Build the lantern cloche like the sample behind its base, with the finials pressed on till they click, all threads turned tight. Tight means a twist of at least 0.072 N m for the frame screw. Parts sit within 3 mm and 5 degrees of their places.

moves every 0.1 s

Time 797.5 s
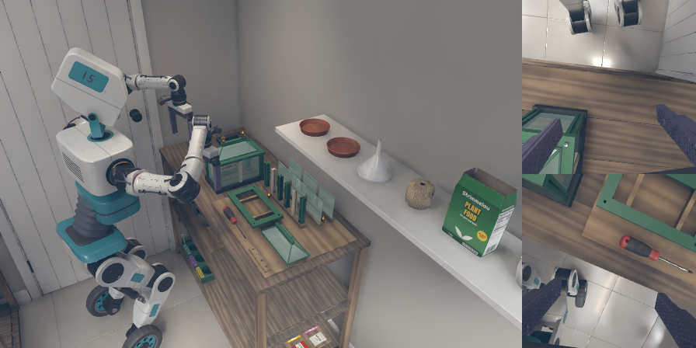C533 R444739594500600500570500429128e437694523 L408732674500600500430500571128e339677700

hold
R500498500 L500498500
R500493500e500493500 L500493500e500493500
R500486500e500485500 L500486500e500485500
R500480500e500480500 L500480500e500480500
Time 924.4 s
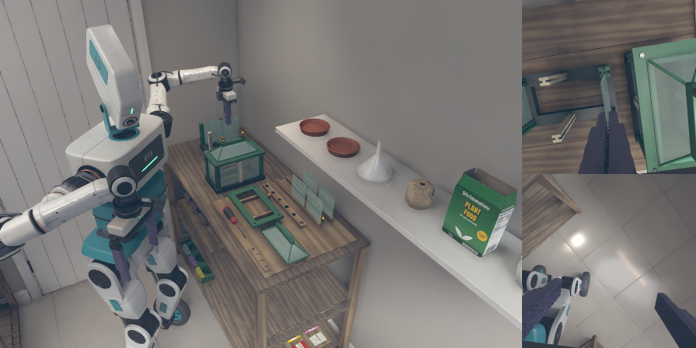C533 R418705452500600500469500405128e351660425 L459728703501600500549500413002e385670688

hold
hold
hold
L500504500
L500510500
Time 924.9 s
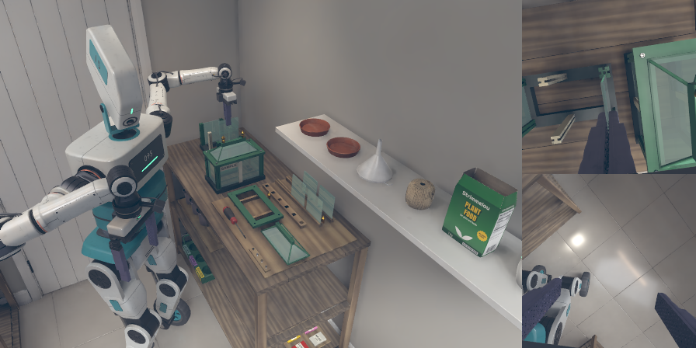C533 R418705452500600500469500405128e351660425 L459730703501600500549500413002e385670688

L500517500
L500523500
L500526500
L500527500
L500528500e500506501
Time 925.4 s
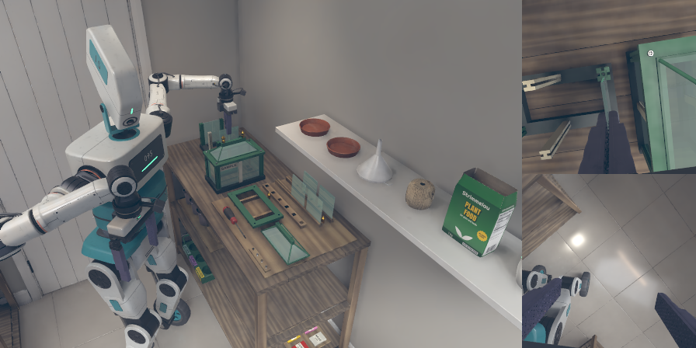C533 R418705452500600500469500405128e351660425 L459743703501600500549500413002e384671688

L500527500e500506501
L500526500e501505501
L500524500
L500520500
L500515500
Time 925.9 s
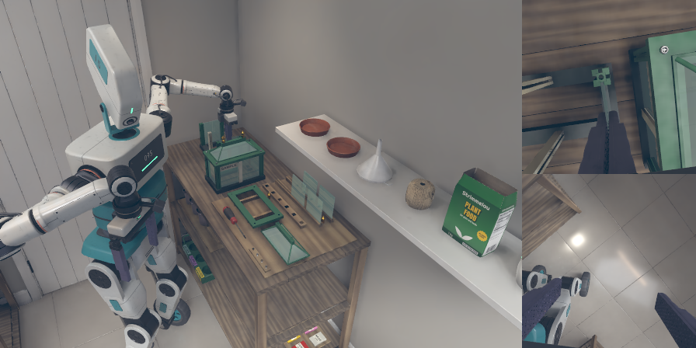C533 R418705452500600500469500405128e351660425 L459756702501600500549500413002e386674689

L500510500
L500506500
hold
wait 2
L500502500500500500520
L500501500
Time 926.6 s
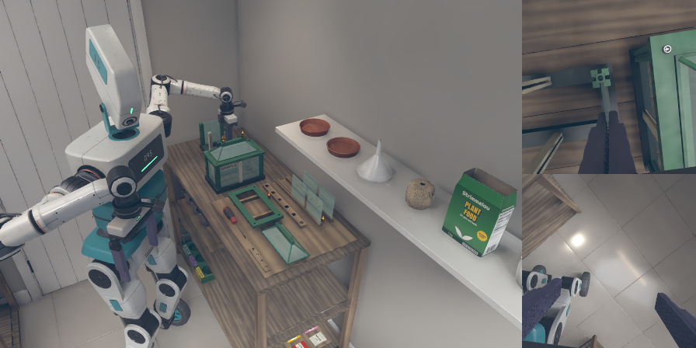C533 R418705451500600500469500405128e351660425 L459757702501600500549500413002e386674689

hold
hold
hold
L500500500
hold
hold
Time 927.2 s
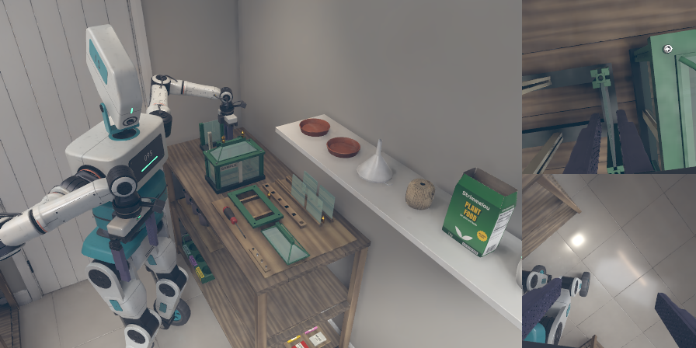C533 R418705452500600500469500405128e351660425 L459757702501600500549500413022e386674689

L500495500
L500490500
L499483500
L500477500500499500506
L504467498499497500500e501499500
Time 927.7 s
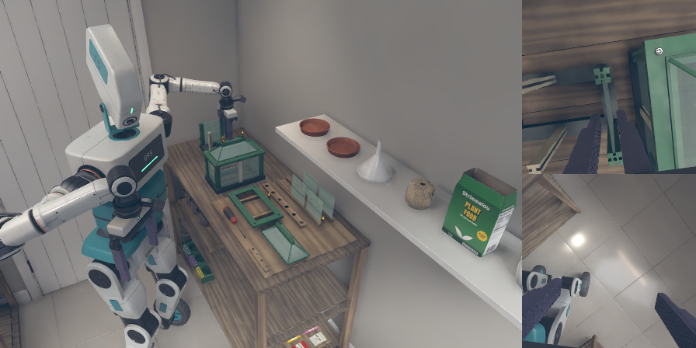C533 R418705452500600500469500405128e351660425 L459748702501600500550500413023e385672688

L511460495498495501500e511502502
L526468488495488502500
L540480482493482503500
L546491477492479503500
L546497474491478503500
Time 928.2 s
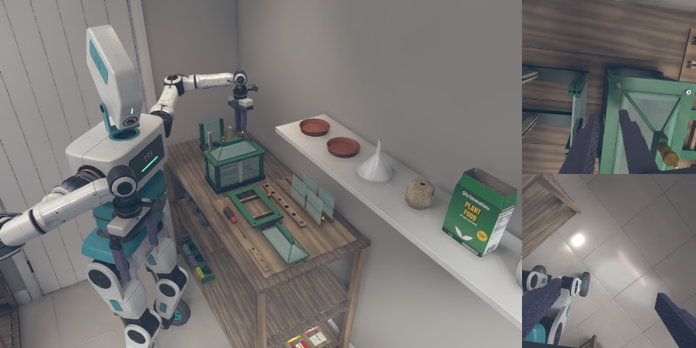C533 R418705452500600500469500405128e351660425 L477736694499599489573493432028e401674690

L545499472491478503500
L544500469492478503500
L542502466492478503500
L540504464492479502500
L538506461492479502500
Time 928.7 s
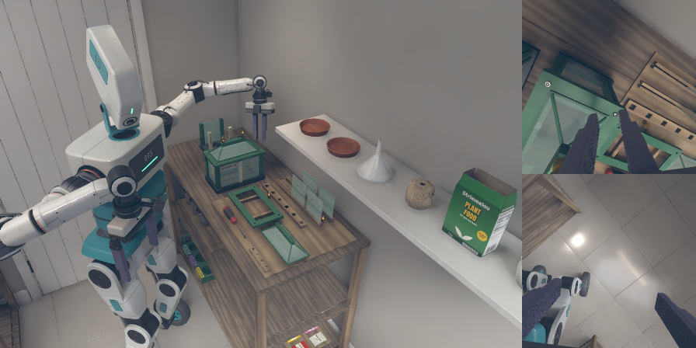C533 R418705452500600500469500405128e351660425 L500737676501596472594490468028e424681687

L536508458492479502500
L535509456492479502500
L533510455492480502500
L532511454492480502500
L532511454492480503500
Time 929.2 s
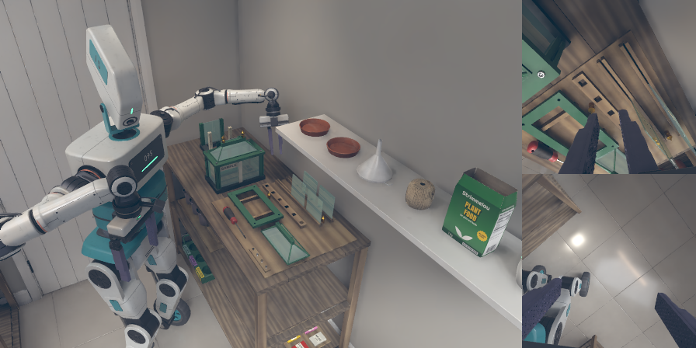C533 R418705452500600500469500405128e351660425 L519742651510591460599493508028e437686681

L533511454492480503500e520506488
L533511455493480502500
L532509457493481502500
L529510459493482502500
L523508469494486501500
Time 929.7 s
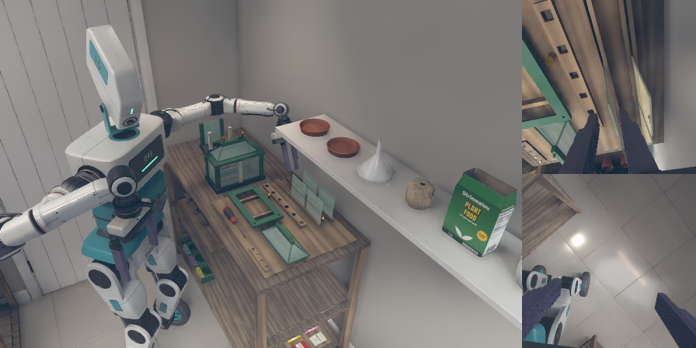C533 R418705452500600500469500405128e351660425 L536748628521586453591501542028e448690673

L515505479496491500500
L507502490498495500500
hold
hold
hold
L500504499
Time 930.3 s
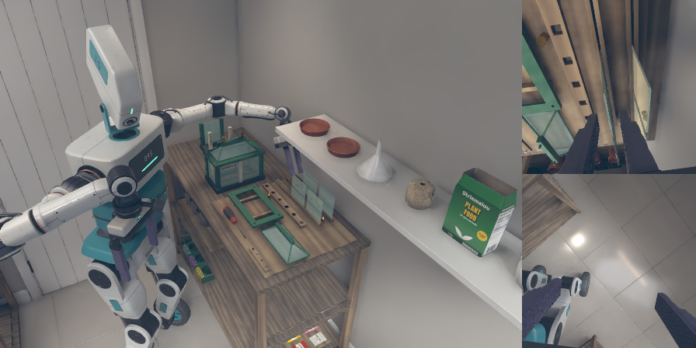C533 R418705452500600500469500405128e351660425 L539749624523585452588503548028e450692672

L501509496
L503515493500501500500
L504519491
L505520490
L505518490
